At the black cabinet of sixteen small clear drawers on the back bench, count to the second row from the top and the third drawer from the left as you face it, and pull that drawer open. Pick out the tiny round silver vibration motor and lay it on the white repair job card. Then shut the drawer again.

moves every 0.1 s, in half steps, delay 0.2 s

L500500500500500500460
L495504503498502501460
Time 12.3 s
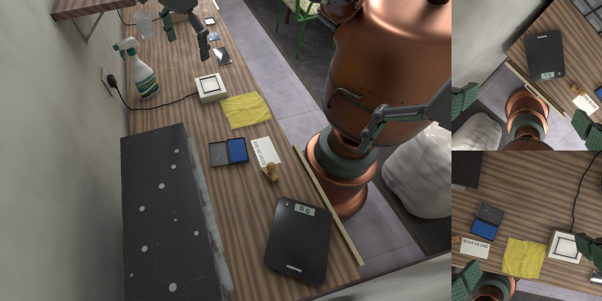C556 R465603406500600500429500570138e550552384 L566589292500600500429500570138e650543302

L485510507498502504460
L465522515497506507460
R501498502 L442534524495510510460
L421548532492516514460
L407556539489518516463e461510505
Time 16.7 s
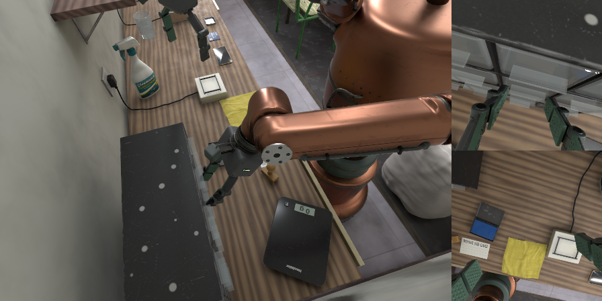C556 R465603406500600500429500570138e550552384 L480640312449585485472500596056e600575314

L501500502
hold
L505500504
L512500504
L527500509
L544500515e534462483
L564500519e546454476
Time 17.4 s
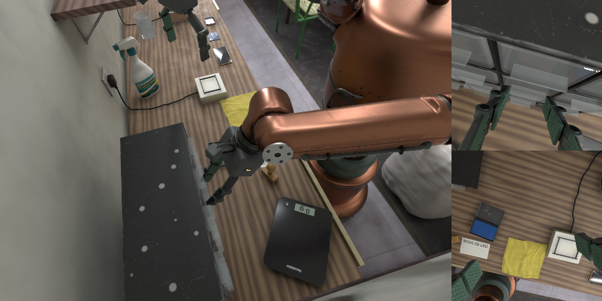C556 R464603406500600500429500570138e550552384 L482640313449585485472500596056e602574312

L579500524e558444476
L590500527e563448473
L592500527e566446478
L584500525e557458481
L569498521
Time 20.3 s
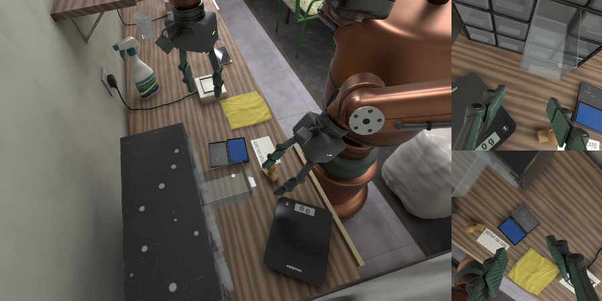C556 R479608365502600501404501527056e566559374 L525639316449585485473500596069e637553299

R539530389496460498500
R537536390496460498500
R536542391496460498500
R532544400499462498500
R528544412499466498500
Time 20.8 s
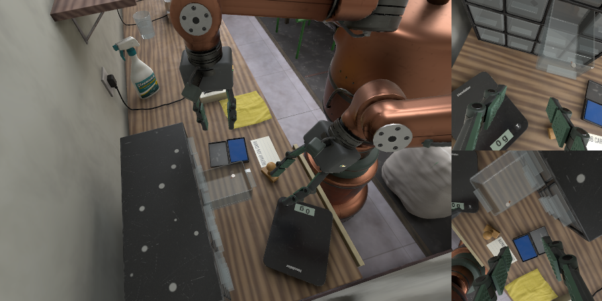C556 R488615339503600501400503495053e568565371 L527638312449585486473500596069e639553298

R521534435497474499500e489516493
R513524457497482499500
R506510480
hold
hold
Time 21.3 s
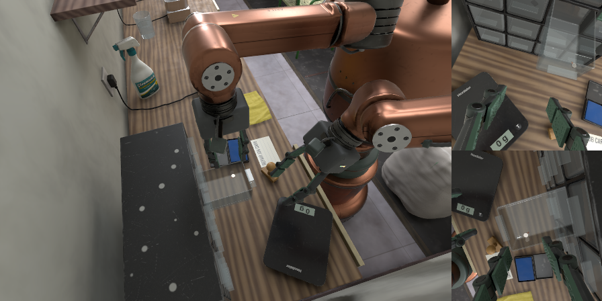C556 R493623323503600502404504473053e566569369 L527638312449585486473500596069e639553298

hold
R500498500
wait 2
R500502500500500500463
R500506500
R500514500
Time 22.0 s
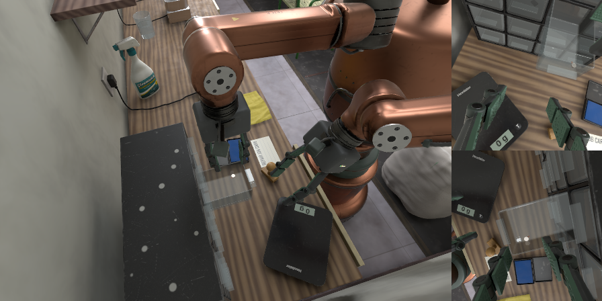C556 R494623322504600501404504473053e566569369 L527638312449585486473500596069e639553298

R500524500
R500548500501500497500
R500568500
R502578503502500496500
R506572506501500497500
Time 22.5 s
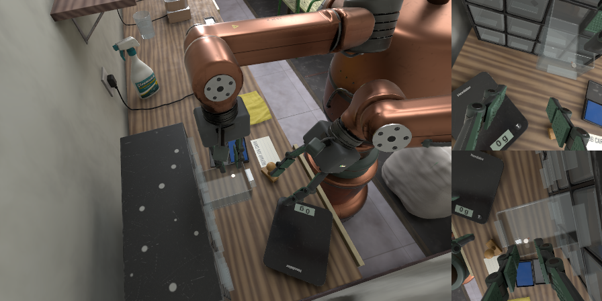C556 R494629322504600501404505473019e566573368 L527638312449585486473500596069e639553298

R507556507
R506542506
R502522503
hold
hold
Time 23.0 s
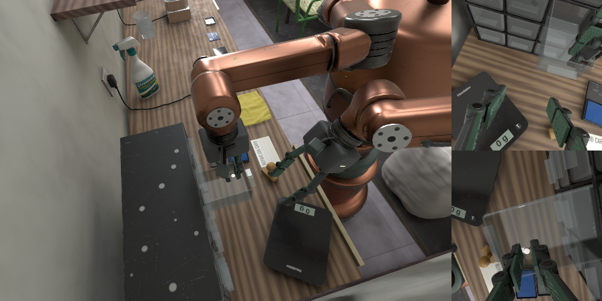C556 R494643323506600502404506473016e569579366 L527638312449585486473500596069e639553298

hold
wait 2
R501504502
R504508502
R504514502
R501514502
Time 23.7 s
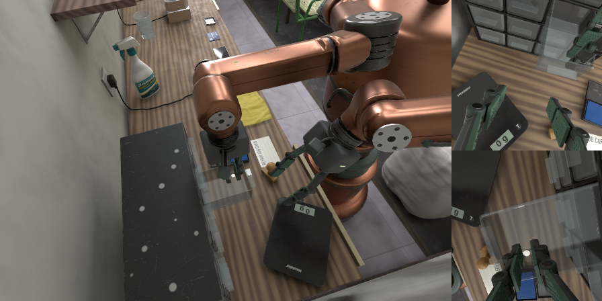C556 R495644323506600502404506473016e569579365 L527638312449585486473500596069e639553298

hold
hold
hold
R501504502502500499493
hold
hold
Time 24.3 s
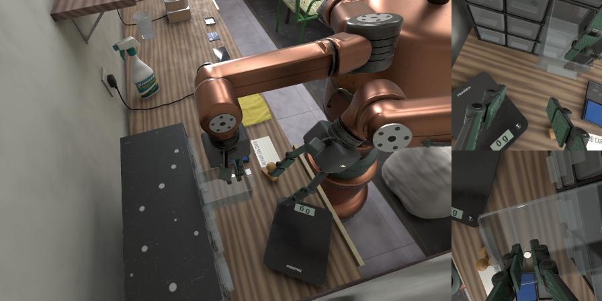C556 R495645323506600502404506473016e570580365 L527638312449585486473500596069e639553298

hold
R501504502
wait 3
R501500502
R500494500
R499476498e493482507
R495454496
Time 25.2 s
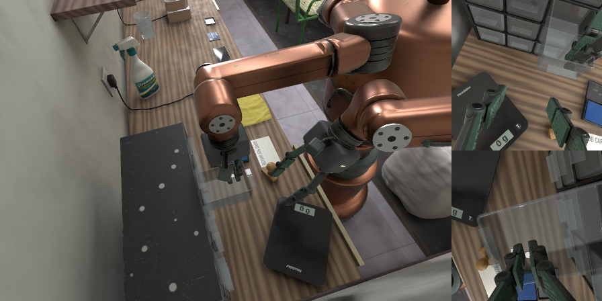C556 R495645323506600502404507473010e569580365 L527638312449585486473500596069e639553298

R494432494
R491416494
R490418492
R491436494
R496462498
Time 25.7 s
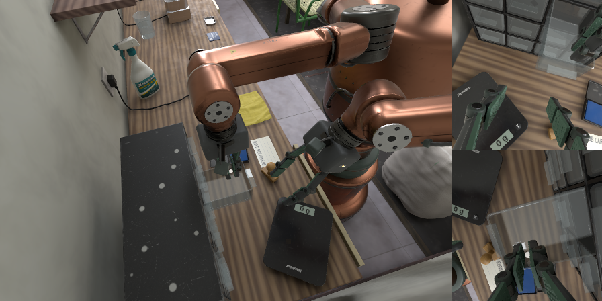C556 R493631322506600502404506473010e564573368 L527638312449585486473500596069e639553298

hold
hold
hold
R504498510497496499500
R508498524496492498500
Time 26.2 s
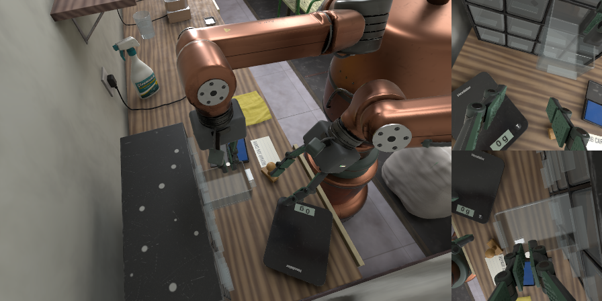C556 R493626321506600502404507473010e562572369 L527638312449585486473500596069e639553298

R517500551493486497500
R526506573493480497500
R538522592492474495500e579476498
R545536599492470495500e578478501
R550554596491468494500e571486501
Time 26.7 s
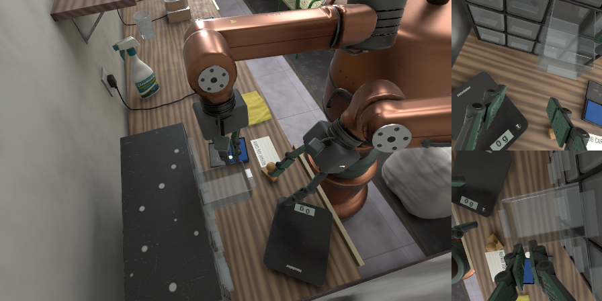C556 R496627331508600498407507464010e574568369 L527638312449585486473500596069e639553298

R553564589491468494500e561494500
R553574582491468494500
R554578579491466494500
R552580576491466494500
R552582576491466494500
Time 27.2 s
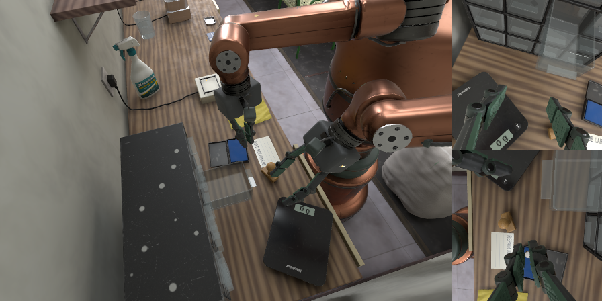C556 R507640351513599493419507441010e588566369 L527638312449585486473500596069e639553298

R551582574491468494500
R552584572491468494500e507512496
R543584562491470494500e497512495
R536584551492474495500
R525580536495484496500
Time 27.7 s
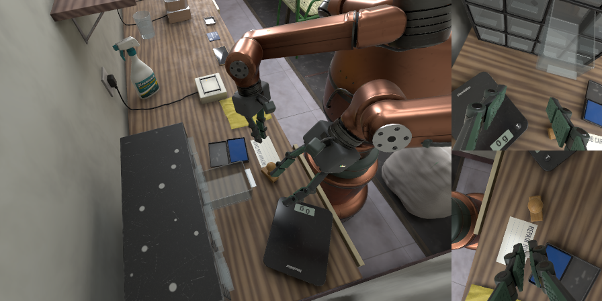C556 R519659367520597489437505422010e591569368 L527638312449585486473500596069e639553298

R519578526
R511574514e496554482
R506570510e497564480
R503554505e504556483
R501536502e501538490
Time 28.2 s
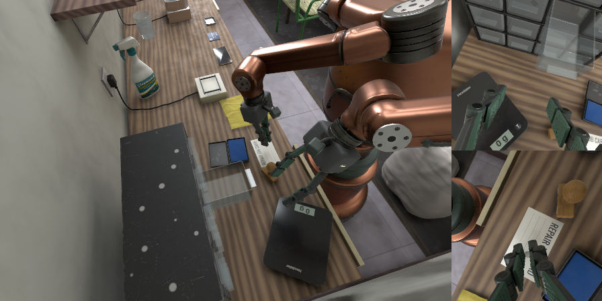C556 R524677374524596488445504417010e588579364 L527638312449585486473500596069e639553298

R500522500
R500514500
R500510500
R500504500
hold
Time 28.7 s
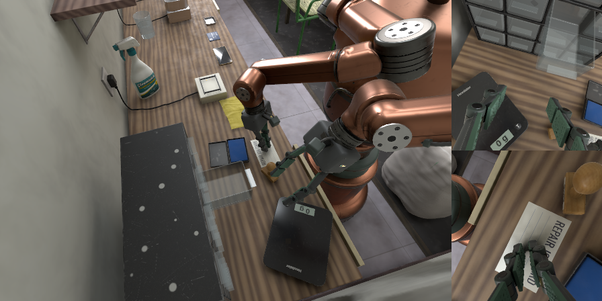C556 R524684374524596489445504417010e588584363 L527638312449585486473500596069e639553298

hold
R500500500
hold
hold
hold
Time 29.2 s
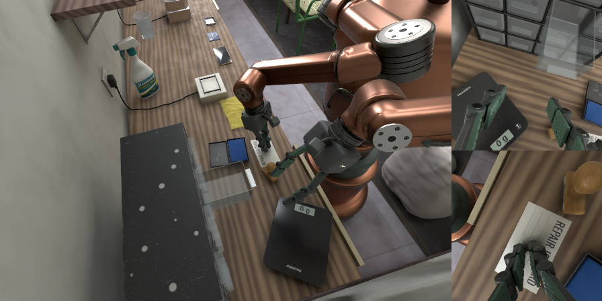C556 R524684374524596489445504417010e588585363 L527638312449585486473500596069e639553298

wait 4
R500500500500500500508 L500500500500500500460
L500500500500500500460
L500500500500500500460
L501500502500500500460
L501500502500500500463
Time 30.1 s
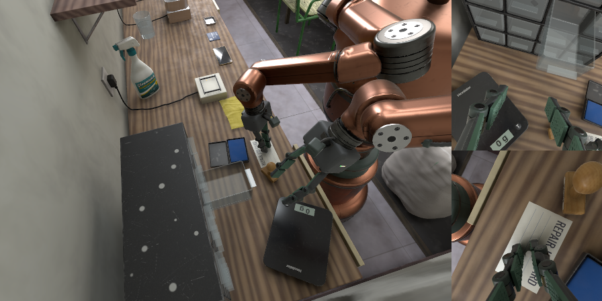C556 R524684374524596489445504417018e588584363 L527638312449585486473500596057e639553298

R501500502
hold
hold
hold
hold
